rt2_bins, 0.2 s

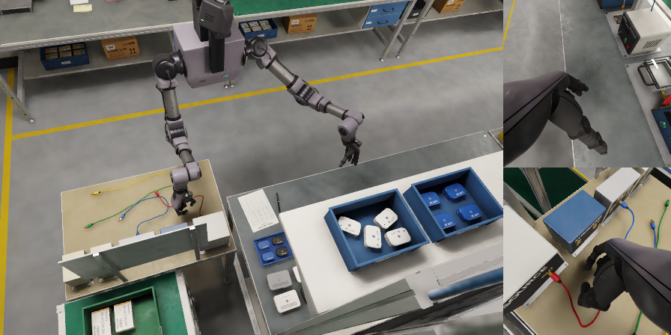R 546 -294 93, 16 51 -84, 19 -85 -48, 12, tips 15 27 108, 23 65 109, 5 43 74, -11 40 66, -27 37 60. L 644 511 225, 43 -35 -83, 9 -90 43, 96, tips 15 12 123, 26 -106 124, 5 -106 125, -16 -106 122, -40 -102 103. Base. Camera 1203 -380 1561, -45 27 -85, 38 92 9

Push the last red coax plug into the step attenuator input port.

0 120 120 132 128 116 166 222 128 128 128 128 128 128 128 128 128 128 128 128 128 128 128 128 128 128 128 128 128 0 128 128 128 128 128 128 128 128 128 128 128 128 128 128 128 128 128 128
